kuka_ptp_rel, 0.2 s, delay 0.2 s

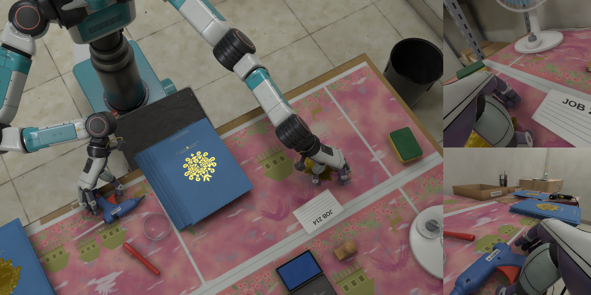R joints 71 49 -66 124 10 -110 136, 607 -241 21, 63 4 -78, 27 -95 17, 71, tips 17 4 122, 21 89 123, 3 91 123, -12 92 120, -28 91 103. L joints 86 17 -35 36 6 -66 78, 865 342 18, 37 -10 -92, -45 -89 -8, 49, tips 15 -16 122, 21 -80 123, 4 -80 123, -12 -82 120, -28 -82 106. Torso joints 174. Camera 1123 -156 1365, -34 19 -92, 49 87 0

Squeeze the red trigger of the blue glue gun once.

R: GRIP(58.4)
R: SET_thumb({thumb_x -0.4, thumb_y 1.3, thumb_z -0.1})
R: SET_index({index_x 0.0, index_y -2.5, index_z 0.0})
R: SET_middle({middle_x 0.1, middle_y -3.5, middle_z 0.0})
R: SET_ring({ring_x 0.0, ring_y -3.5, ring_z 0.0})
R: SET_little({little_x -0.1, little_y -1.8, little_z 0.5})
L: PTP_REL {A1 0.12, A2 -0.09, A3 0.00, A4 -0.38, A5 -0.01, A6 0.22, A7 -0.05}
L: GRIP(49.7)
L: SET_ring({ring_x -0.4, ring_y 1.0, ring_z -0.2})
